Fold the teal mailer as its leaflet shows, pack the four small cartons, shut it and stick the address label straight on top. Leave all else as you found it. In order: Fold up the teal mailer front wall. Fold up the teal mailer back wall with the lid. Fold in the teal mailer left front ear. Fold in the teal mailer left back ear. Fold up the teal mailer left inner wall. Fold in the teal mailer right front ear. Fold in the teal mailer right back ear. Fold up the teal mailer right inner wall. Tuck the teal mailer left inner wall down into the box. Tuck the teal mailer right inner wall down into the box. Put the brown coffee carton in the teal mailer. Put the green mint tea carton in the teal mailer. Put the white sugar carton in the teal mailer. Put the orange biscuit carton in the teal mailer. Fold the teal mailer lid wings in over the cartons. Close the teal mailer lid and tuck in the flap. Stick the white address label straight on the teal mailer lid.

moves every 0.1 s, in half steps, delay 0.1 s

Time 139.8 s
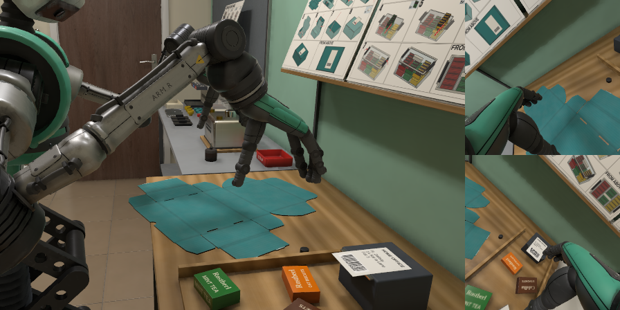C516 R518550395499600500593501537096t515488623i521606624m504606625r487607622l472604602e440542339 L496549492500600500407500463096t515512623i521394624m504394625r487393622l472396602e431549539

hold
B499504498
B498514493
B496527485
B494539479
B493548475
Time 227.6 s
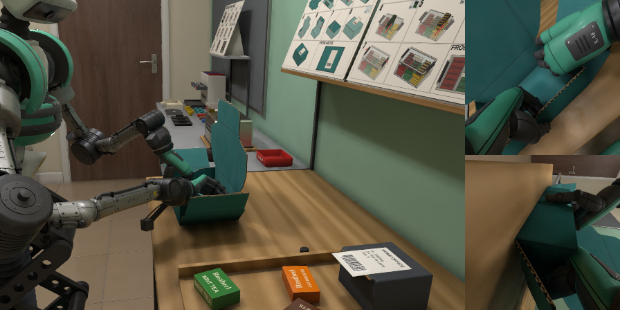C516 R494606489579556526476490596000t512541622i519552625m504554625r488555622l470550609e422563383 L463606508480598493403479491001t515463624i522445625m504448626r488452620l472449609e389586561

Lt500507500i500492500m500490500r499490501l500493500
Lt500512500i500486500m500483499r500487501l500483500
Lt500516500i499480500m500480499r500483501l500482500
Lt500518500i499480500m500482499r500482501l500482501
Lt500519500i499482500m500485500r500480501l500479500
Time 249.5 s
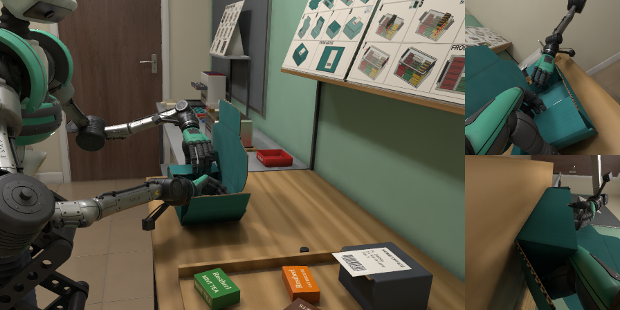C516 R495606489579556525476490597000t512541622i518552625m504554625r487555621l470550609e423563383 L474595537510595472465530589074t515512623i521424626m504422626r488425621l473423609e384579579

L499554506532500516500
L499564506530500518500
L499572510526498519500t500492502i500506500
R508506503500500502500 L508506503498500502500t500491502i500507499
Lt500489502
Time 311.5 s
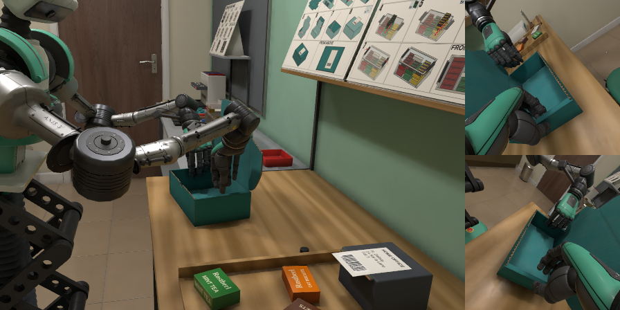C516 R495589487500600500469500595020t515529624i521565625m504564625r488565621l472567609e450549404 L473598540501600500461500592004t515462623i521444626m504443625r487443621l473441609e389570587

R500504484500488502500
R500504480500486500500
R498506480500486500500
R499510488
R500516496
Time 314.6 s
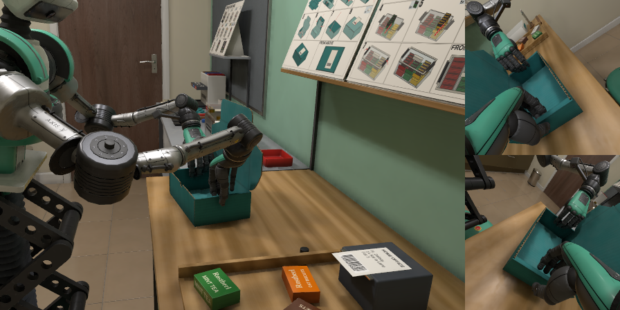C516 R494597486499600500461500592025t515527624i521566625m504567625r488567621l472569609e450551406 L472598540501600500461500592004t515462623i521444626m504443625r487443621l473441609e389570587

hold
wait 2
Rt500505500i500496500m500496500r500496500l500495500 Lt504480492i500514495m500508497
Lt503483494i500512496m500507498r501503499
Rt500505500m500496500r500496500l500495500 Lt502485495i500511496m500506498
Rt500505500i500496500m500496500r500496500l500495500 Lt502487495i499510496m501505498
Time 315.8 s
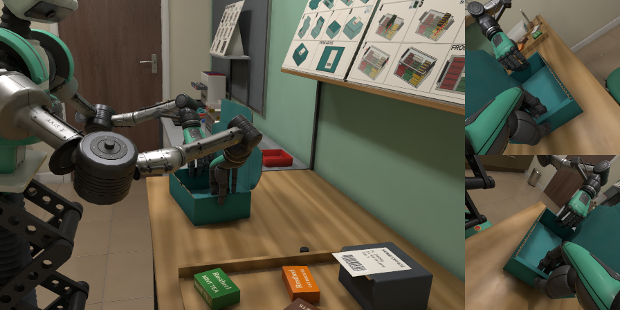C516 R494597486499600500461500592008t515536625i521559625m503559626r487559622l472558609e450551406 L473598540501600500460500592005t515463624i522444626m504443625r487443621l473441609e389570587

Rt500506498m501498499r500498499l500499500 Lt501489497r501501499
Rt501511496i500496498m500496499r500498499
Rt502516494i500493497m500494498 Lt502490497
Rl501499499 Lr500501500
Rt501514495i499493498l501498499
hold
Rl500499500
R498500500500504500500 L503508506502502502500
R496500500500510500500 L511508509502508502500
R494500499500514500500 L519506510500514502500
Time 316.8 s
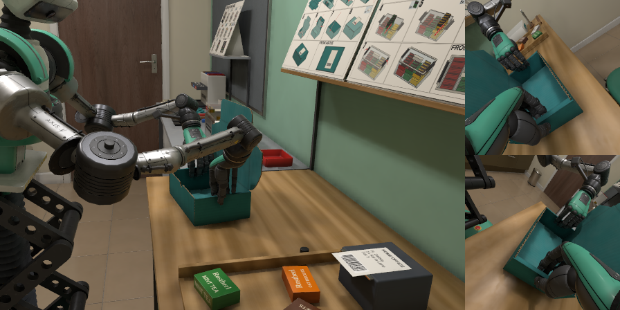C516 R494597486500600500461500592006t515538624i520558625m504559625r487560621l472557609e450551405 L473598540501600500461500592005t515464624i521444626m504444625r487443621l473441609e389570587

R494500499500516500500 L523506511500516500500
R492500499500516500500 L523504511500514500500
R492500499500516500500 L521504511500514500500
R494500497500512500500 L517504508500512500500
hold
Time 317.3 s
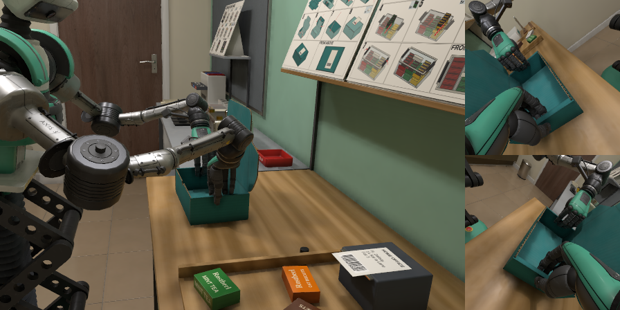C516 R492597486500600500473500596006t515538624i520558625m504559625r487560621l472557609e447552401 L478598542500600500473500596005t515464624i521444626m504444625r487443621l473441609e396568585

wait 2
Lt501492498i500507498m500503499
Lt500497499i500502499m500501499
R500500500 Lt500501500i500499500m500499500r500499500
Lt500501500m500499500r500498500l500498500
Lt500502500i500498500m500498500r500498500l500497500
R500498500500502500500 L500502502t500503500i500498500m500498500r500497500l500496500
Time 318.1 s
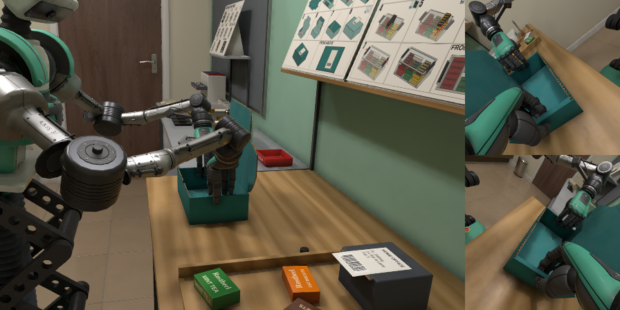C516 R492597486500600500476500597006t515538624i520558625m504559625r487560621l472557609e447552400 L479598542501600500476500597008t515465624i522442626m504442625r487442621l473441609e397567584

Lt500506500i500493500m500494500r500494500l500494500
Lt500504500i499491499m500493500
Lt500503500i499494499m500495500r500496501
R500500500 Li500499499m500498500
Ll500499500
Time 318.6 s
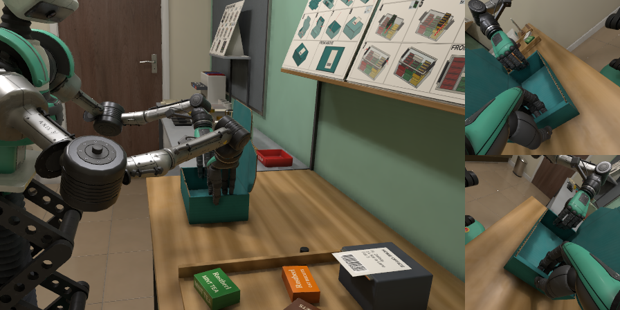C516 R492597486500600500477500597005t515538624i520558625m504559625r487559621l472556609e447552400 L479598543500600500475500597021t515470624i521434625m504435625r487435622l473433609e397567584

Lm500501500
L500492500
Rt502513495i500492497l499499500 L500462500
L498434502
L489446511
L482478518
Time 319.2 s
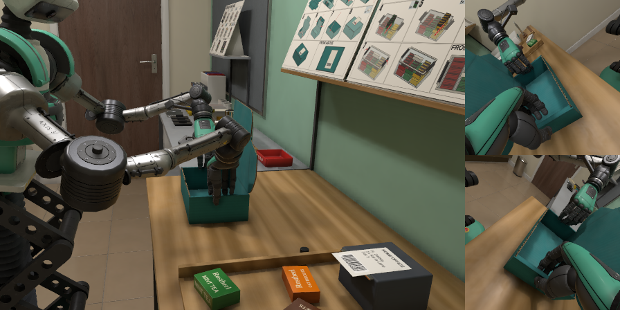C516 R492597486500600500476500597005t516538624i521558625m504559625r487559621l472556609e447552400 L479590543501600500475500597020t515471624i521435625m504435625r487435622l473433609e398566585

L486498516
hold
hold
hold
Rt501513495l501499500
hold
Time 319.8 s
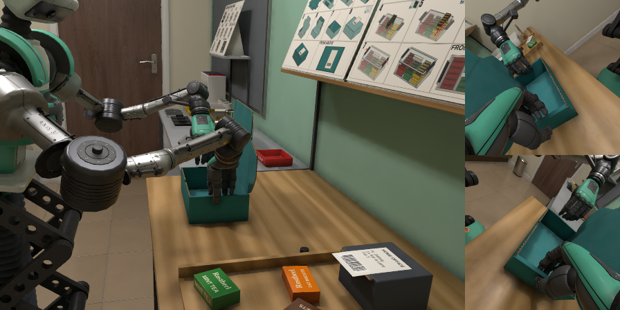C516 R492597486500600500476500597005t516538624i521558625m504558625r487559621l472556609e447552400 L477589546500600500475500597020t515471624i521435625m504436625r487435622l473433609e396565587

L498498500
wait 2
L498500500
hold
L502502500
L512508501500506500500
L520516502500510500500
L516518502500508500500
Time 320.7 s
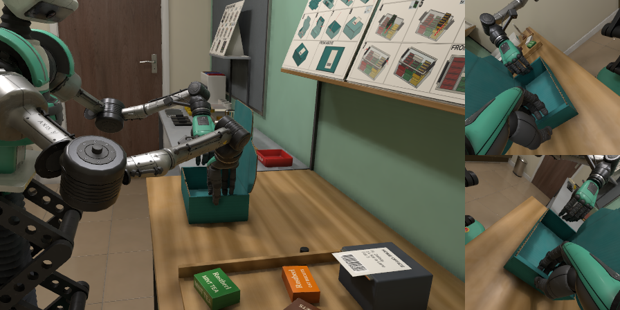C516 R492597486500600500476500597005t516538624i521558625m504558625r487559621l472555609e447552400 L478590546500600500478500598020t515471624i521435625m504436625r487435622l473433609e397565587

L506518501
L500518502m500498501
L498522504m500497502
L500526504i499499501m500496503
L500528504m500495504
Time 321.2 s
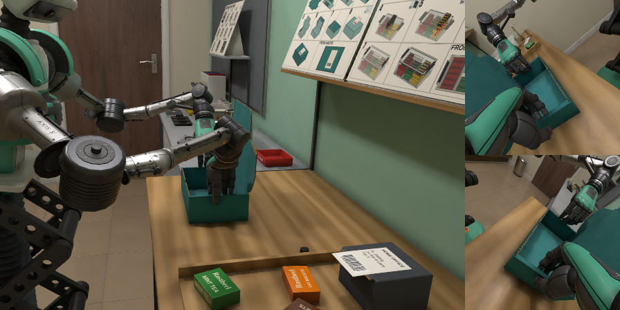C516 R492597486500600500476500597005t516538624i521558625m504558625r487559621l472555609e447552400 L479591545502600499480501598018t515471624i521436625m504439622r487435622l473433609e399565585

L499530506
L497532508m500493505
Lm500491507
Rt500512496 L497530508m499490507
Lm499489508
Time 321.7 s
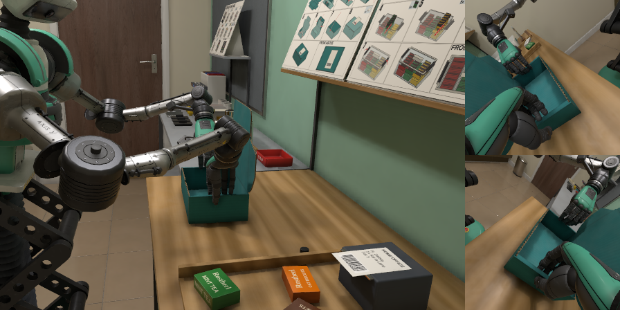C516 R491597486500600500476500597005t516538624i521558625m504559625r487559621l472555609e447552400 L479592545502600499480502598018t515471624i520435626m505440621r487435622l473433609e399565585

Lm499488509
L499528508t500498501i501502500m499491507r500503500l500502500
L499516506t500496501m500497505r500506500l500504500
L499504506t500496500m500498504l500504500
L500492504504500504500t500494499m500499503r500506500l500504500
L500484504t500494499m500501502r500500499l500504500
L500484498t500496500m500503501r500499500l500504500
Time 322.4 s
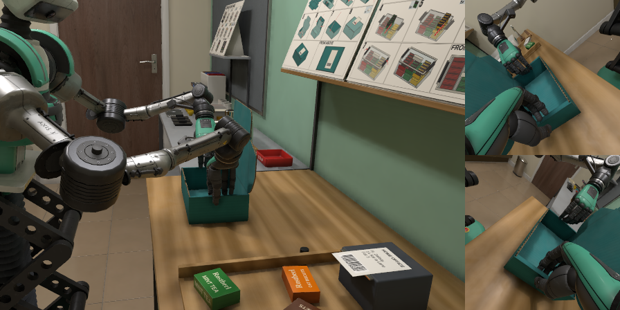C516 R492597486500600500476500597005t515538624i521558625m504558625r487559621l472555609e447552400 L479591545501600500480500598014t515467624i522435626m504439624r487441622l473437609e399565585

L501490490t500497500m500504500l500504500
L502500486t500497500m500505500l500504500
L501502488t500496500m500505500l500504500
Lm500505500l500504500
L500500498t500497500m500505500l500504500
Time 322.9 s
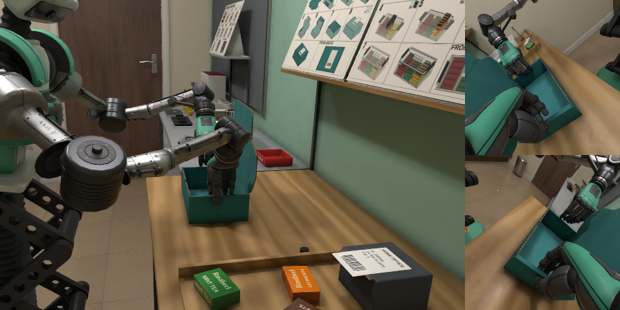C516 R492597486500600500477500597005t515538624i521558625m504558625r487559621l472555609e447552400 L480589544500600500480500598005t515461624i521436626m504445625r487440622l472443609e401564585

Lt500498499i499504499m500501499r500501500l500502500
Lt501488495i499510497m500503498r500502499
Lt502478490i499515495m500505497r501504499
L500508500t503473486i499516494m500507496r501504498
L500514500t502480490i500511496m500506497r500503499l500501500
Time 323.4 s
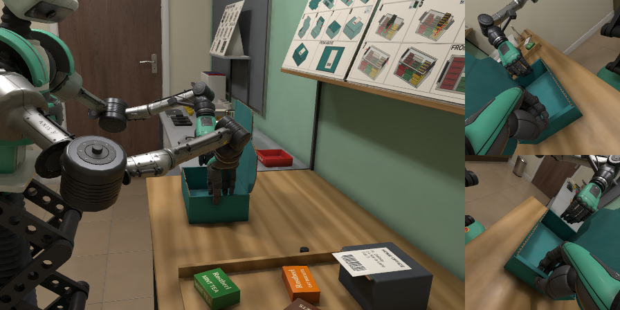C516 R492597486500600500477500597005t515538624i521558625m504558625r487559621l472555609e447552400 L480589543500600500480500598000t516452622i521443624m504449624r487442621l472446609e401564584

L498518500t499507503i500501501m500500501r500503501
L498516500i501501501m500499502
L498516500t499511503i500502501r500503501
L500520500t499507501i500504500r500504500
L500524502t499506501i500506500
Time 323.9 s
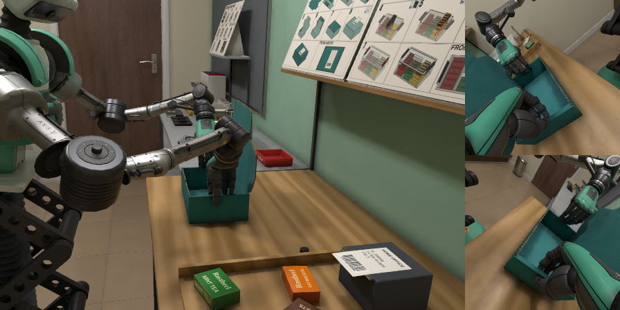C516 R492597486500600500477500597005t515538624i521558625m504558625r487559621l472555609e447552400 L480592543501600500480500598000t516454623i522442626m504453623r488446622l472447609e400565584

L498528504i500502500r500501500l500501500
L498530504t500498500i499504498m500496502r500502499l500503500
L500532504
hold
L498532504
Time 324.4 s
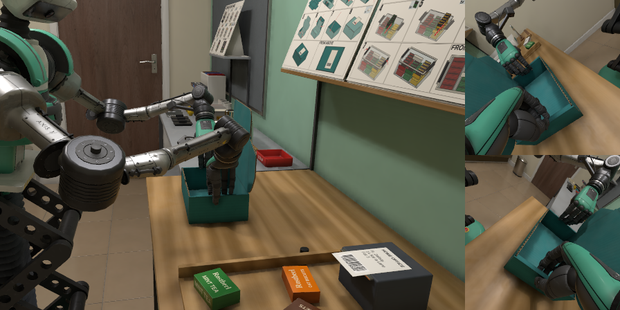C516 R491597486500600500477500597005t515538624i521558625m504558625r487559621l472555609e447552400 L480592543502600500480500598000t516455622i521444626m504454622r487447622l472450609e400565584

hold
hold
Rt501507498i500496498m500498499 L496518514t499500500r500501499l500499500
Rt500501500i500499500m500499500 L495504522t499506501i500499499m500491503r500496500l499493501
Rt500499500i500501500m500501500r500501500l500501500 L495490522t499514502i500494500m500489502r500492499l499487501
R502496498t500498500i500501500m500501500r500502500l500502500 L496480516t499517502i500494499m500484502r501494500l500486500
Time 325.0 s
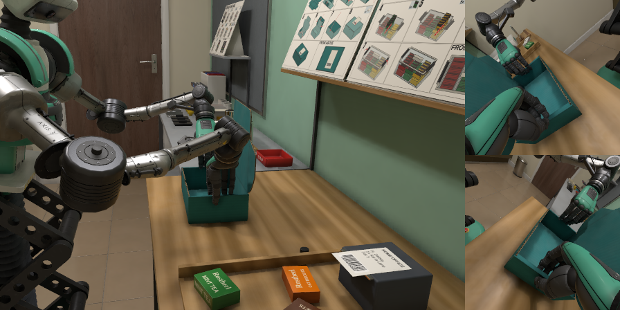C516 R492597486500600500476500597007t515538624i521560625m504559625r487559621l472555609e447552400 L480591545501600500481500598000t516456623i521440626m504450623r487442623l472447609e400565585

R500472498t500497500i500501500m500502500r500503500l500502500 L499480508t499512501i500496499m500487501r501495499
R498444502498500500500t500497500i500503500m500503500r500503500l500503500 Li500497500m500492501r500495500l501494499
R490434515490502499500t500491500i500508500m500508500r500508500l501508500 Li500499500
R485444526482506496500t500491500i500506500m500506500l500509500 Ll500498500
R487468523i500505500r500505501l500507500
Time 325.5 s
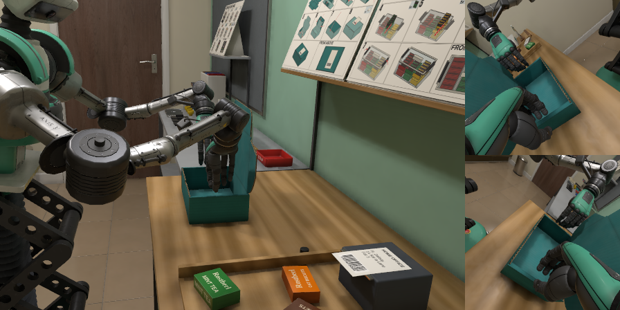C516 R491587488501600495478505597019t515531624i521565625m504565625r487565621l473562609e449549401 L479589546500600500480500598021t515471624i521435625m504435625r487435622l473433609e400564585

R495486509494502499500l500507500 L498500500
Rm500501500 Lm500501500
hold
hold
Rt515505500i501511501m500505502r500501500
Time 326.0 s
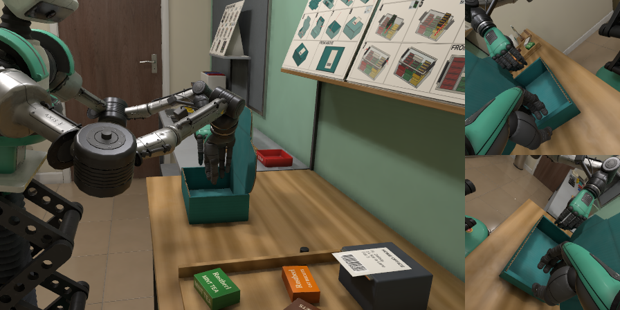C516 R490584489502600491479509597027t515526624i521568625m504568625r487569622l473570609e451547403 L479589546500600500480500598021t515471624i521435625m504435625r487434622l472433609e400564585

Rt538523493i502536498m500526504r499512502l498504500
Rt550543478i504556486m500558496r497541499l495515499
Rt537557462i505561473m500570482r496559488l490536489
Rt504560455i503537479m500559473r496561474l490544480
Rt490540468i502517487
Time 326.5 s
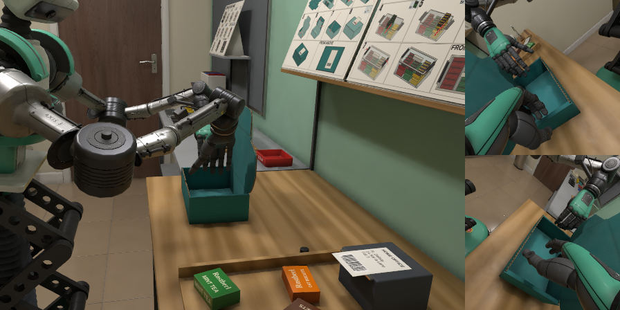C516 R490584489502600491479509597044t570573598i525631609m504633619r484617618l466595605e451547403 L479589546500600500480500598021t515471624i521435625m504436625r487434622l472433609e400564586

Rt487521483i501506494m500512488l497516488
Rt493505497i501505494r500505494l499506494
R500506504t496501501i500504495m501501498r500502498l499504495
R497528522t498500501
R495554540
